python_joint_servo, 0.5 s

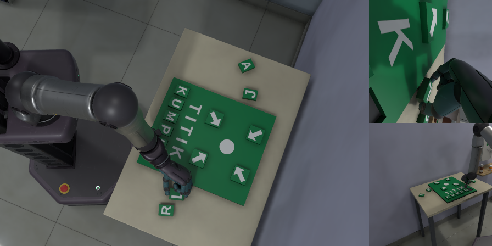R joints 20 55 1 120 34 -53 -64, 456 -255 18, -9 -72 -69, 99 -12 0, 30, tips 15 14 125, 15 74 126, 7 44 74, -10 40 66, -21 39 60. Torso joints 706. Base. Camera 479 -350 1395, 0 23 -97, 100 -2 0
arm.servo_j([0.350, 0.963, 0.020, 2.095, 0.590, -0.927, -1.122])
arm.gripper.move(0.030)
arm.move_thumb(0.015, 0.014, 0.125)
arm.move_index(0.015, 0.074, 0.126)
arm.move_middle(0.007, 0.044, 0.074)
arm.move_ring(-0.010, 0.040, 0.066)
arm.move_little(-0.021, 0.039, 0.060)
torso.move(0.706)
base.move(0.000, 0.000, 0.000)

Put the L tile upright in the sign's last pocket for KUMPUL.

arm.servo_j([0.375, 0.869, 0.011, 2.161, 0.481, -0.892, -1.122])
arm.gripper.move(0.013)
arm.move_thumb(0.016, 0.031, 0.122)
arm.move_index(0.017, 0.058, 0.122)
arm.move_middle(0.007, 0.044, 0.068)
arm.move_ring(-0.010, 0.040, 0.061)
arm.move_little(-0.020, 0.039, 0.055)
